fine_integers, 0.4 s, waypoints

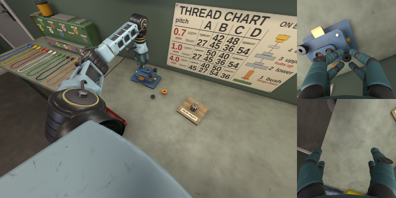R 375 -249 269, -1 0 -100, 66 75 -1, 112, tips 19 -66 131, 19 66 131, -19 66 131, -19 -66 131. L 489 531 92, 0 0 -100, 8 100 0, 10, tips 19 13 131, 19 -14 131, -19 -13 131, -19 14 131. Base. Head 47 52. Camera 104 55 514, 42 44 -79, 73 -68 0
37530,-24892,26944,-10953,-29284,16,11170,1857,-6588,13115,1857,6573,13120,-1857,6574,13120,-1857,-6574,13120,48927,53130,9241,1270,31382,-5,1045,1887,1312,13134,1857,-1353,13119,-1857,-1273,13114,-1857,1357,13080,0,0,0,8165,9163

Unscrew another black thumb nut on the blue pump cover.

37582,-24915,26949,-10954,-29281,14,11170,1857,-6583,13116,1857,6567,13122,-1857,6567,13122,-1857,-6567,13122,48976,53069,9153,18100,25704,-17,1003,1885,1281,13064,1857,-1309,13122,-1857,-1275,13080,-1857,1409,13107,1,2,-7,8164,9161
